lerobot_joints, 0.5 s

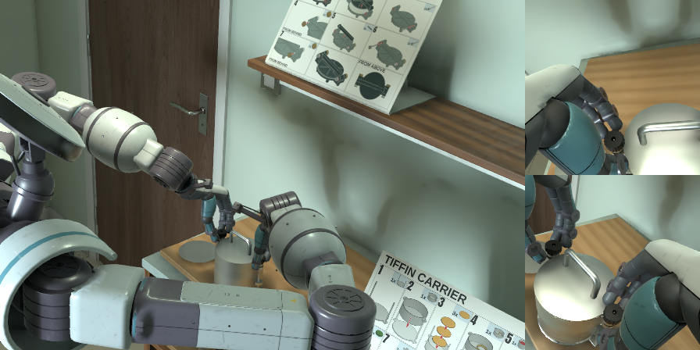R joints 113 45 -93 112 73 -50 44, 689 -15 992, -14 19 -97, 84 54 -2, 31, tips 22 33 153, 34 85 154, 9 84 154. L joints 120 54 -103 126 47 -74 110, 680 143 992, 9 -25 -96, -92 -39 2, 32, tips 22 -32 153, 34 -84 155, 9 -85 154. Torso joints 456. Base. Camera -379 -1217 2075, 58 66 -47, 77 -63 7
{"right_j1.pos": 112.7, "right_j2.pos": 45.5, "right_j3.pos": -93.2, "right_j4.pos": 112.0, "right_j5.pos": 73.1, "right_j6.pos": -49.6, "right_j7.pos": 44.1, "right_grip.pos": 26, "right_thumb_x.pos": 21.7, "right_thumb_y.pos": 33.0, "right_thumb_z.pos": 153.0, "right_index_x.pos": 33.9, "right_index_y.pos": 84.6, "right_index_z.pos": 154.4, "right_middle_x.pos": 8.5, "right_middle_y.pos": 83.9, "right_middle_z.pos": 154.3, "left_j1.pos": 120.1, "left_j2.pos": 53.5, "left_j3.pos": -103.1, "left_j4.pos": 125.9, "left_j5.pos": 47.4, "left_j6.pos": -73.8, "left_j7.pos": 109.9, "left_grip.pos": 27, "left_thumb_x.pos": 21.8, "left_thumb_y.pos": -32.1, "left_thumb_z.pos": 152.7, "left_index_x.pos": 33.6, "left_index_y.pos": -84.4, "left_index_z.pos": 154.5, "left_middle_x.pos": 8.9, "left_middle_y.pos": -84.7, "left_middle_z.pos": 154.3, "t1.pos": 456.5, "forward.pos": 0.0, "left.pos": 0.0, "turn_left.pos": 0.0}

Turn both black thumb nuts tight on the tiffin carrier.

{"right_j1.pos": 111.7, "right_j2.pos": 44.4, "right_j3.pos": -91.8, "right_j4.pos": 106.2, "right_j5.pos": 90.6, "right_j6.pos": -48.0, "right_j7.pos": 17.0, "right_grip.pos": 22, "right_thumb_x.pos": 20.7, "right_thumb_y.pos": 36.4, "right_thumb_z.pos": 153.2, "right_index_x.pos": 34.2, "right_index_y.pos": 84.3, "right_index_z.pos": 154.4, "right_middle_x.pos": 8.7, "right_middle_y.pos": 83.2, "right_middle_z.pos": 154.6, "left_j1.pos": 118.5, "left_j2.pos": 45.3, "left_j3.pos": -101.2, "left_j4.pos": 124.4, "left_j5.pos": 49.9, "left_j6.pos": -95.4, "left_j7.pos": 134.7, "left_grip.pos": 14, "left_thumb_x.pos": 21.1, "left_thumb_y.pos": -38.5, "left_thumb_z.pos": 153.3, "left_index_x.pos": 33.6, "left_index_y.pos": -75.2, "left_index_z.pos": 154.6, "left_middle_x.pos": 8.9, "left_middle_y.pos": -75.5, "left_middle_z.pos": 154.4, "t1.pos": 457.0, "forward.pos": -0.1, "left.pos": 0.0, "turn_left.pos": 0.0}
